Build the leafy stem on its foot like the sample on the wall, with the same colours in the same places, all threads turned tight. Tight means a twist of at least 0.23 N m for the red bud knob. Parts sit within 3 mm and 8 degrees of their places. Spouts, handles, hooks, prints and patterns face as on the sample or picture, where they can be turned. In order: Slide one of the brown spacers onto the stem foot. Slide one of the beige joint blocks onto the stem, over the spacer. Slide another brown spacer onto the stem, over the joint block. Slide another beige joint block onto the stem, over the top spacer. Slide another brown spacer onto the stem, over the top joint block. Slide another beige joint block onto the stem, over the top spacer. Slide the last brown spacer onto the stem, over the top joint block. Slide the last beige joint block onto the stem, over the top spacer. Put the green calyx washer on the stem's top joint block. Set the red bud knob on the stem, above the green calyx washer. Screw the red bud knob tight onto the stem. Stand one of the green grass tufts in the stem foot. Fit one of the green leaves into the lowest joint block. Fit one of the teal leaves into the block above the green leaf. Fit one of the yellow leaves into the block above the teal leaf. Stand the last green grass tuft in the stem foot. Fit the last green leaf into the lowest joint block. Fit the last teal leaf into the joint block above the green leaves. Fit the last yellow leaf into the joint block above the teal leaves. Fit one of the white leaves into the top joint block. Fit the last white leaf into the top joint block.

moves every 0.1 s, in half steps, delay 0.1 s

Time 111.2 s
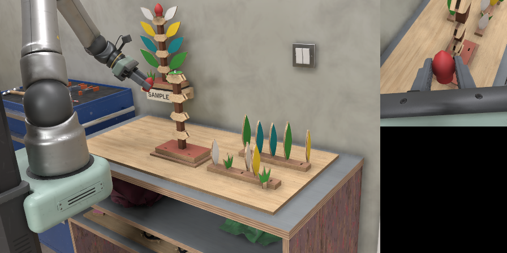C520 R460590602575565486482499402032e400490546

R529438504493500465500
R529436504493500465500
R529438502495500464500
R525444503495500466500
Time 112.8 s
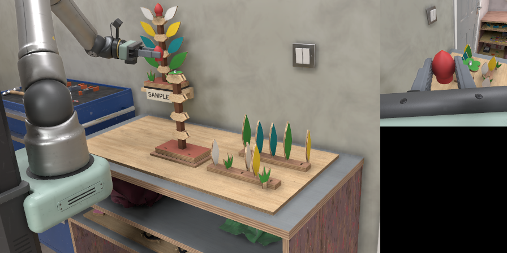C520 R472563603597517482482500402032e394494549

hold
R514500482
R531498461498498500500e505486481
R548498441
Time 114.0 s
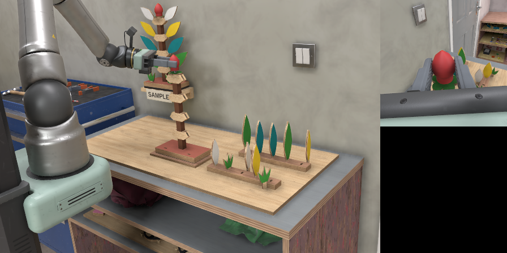C520 R486569587597517484484499401032e398491546

R498504500
hold
hold
R498504500500500500516
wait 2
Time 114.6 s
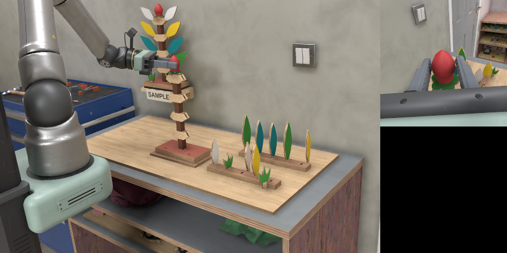C520 R486570587597516484484500401048e398491546

hold
R500500500501498504500
R500502502501494510500
R500502502502490516500
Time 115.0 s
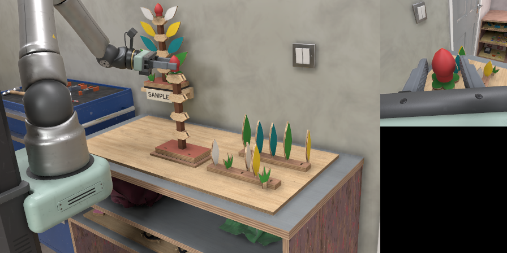C520 R486570587597518485484499401048e398491546

R501504504501486524500
R503504504502484528500
R502504502500484530500
R501504504500484532500
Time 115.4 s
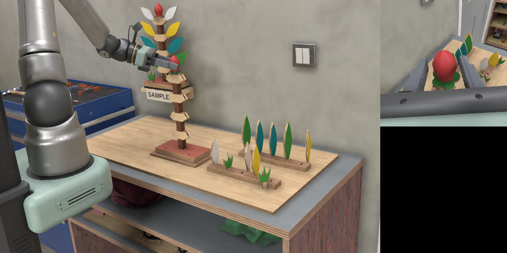C520 R486571587593536496496499400048e402485537

R501504504500484532500
R500506502498484531500
R498506502496484531500
R498504502496484533500
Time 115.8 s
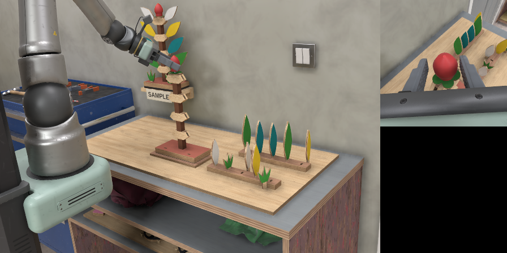C520 R486572588582557506508498400048e409479525

R498502502496484531500
R498502502496482531500
R496502501494482531500
R498502498492484531500
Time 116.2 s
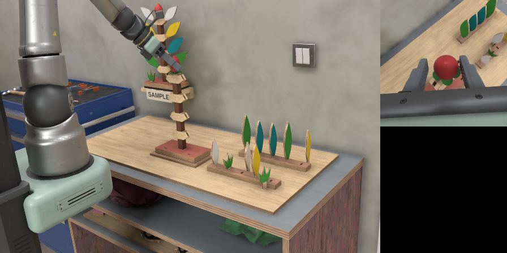C520 R485573589567573513520499402048e413476516

R496502501492484529500
R496504501490482530500
R496502499490482530500
R496502501490482530500
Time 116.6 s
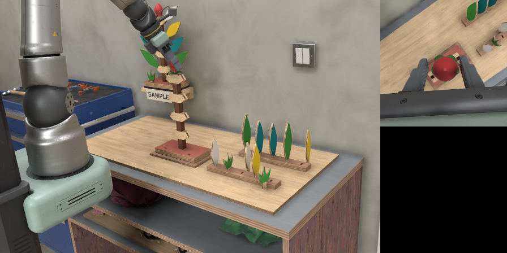C520 R485573588544589515534499406048e416476514

R494500499488484530500
R494500499486484530500
R495500497486482528500
R495500497488482528500
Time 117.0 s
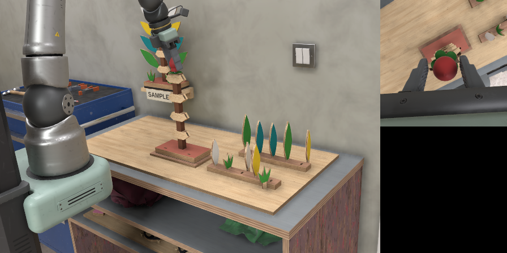C520 R484573588524596511544499410048e421477517

R495498497487484526500
R498498498487486522500
R498500498490490516500
R498500498495496509500
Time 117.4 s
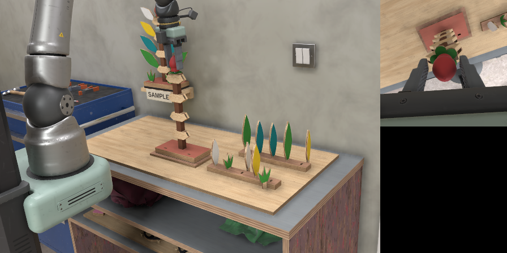C520 R483573588504600503555500417048e426480523

hold
R500500500
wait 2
R500500500498500500496
hold
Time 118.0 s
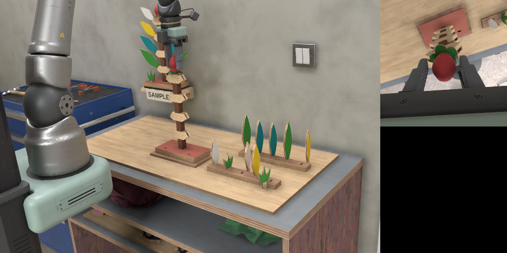C520 R483573587500600501557500418048e427480524

hold
hold
hold
R500500500500500500496
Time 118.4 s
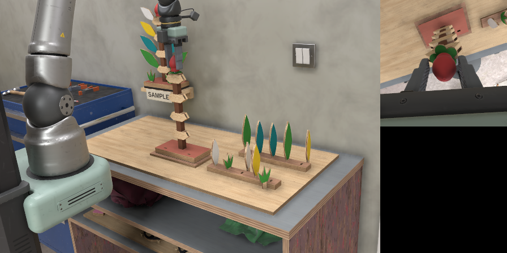C520 R483573587500600500557500418044e427481525

hold
R500500500500500500496
hold
R500500500500500500496
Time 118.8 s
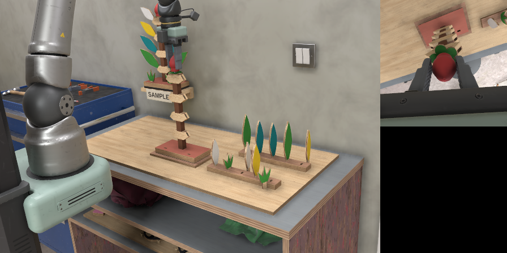C520 R483573587500600500557500418036e427481525

hold
R500500500500500500496
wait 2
R500500500500522500500
R500500500500566500500
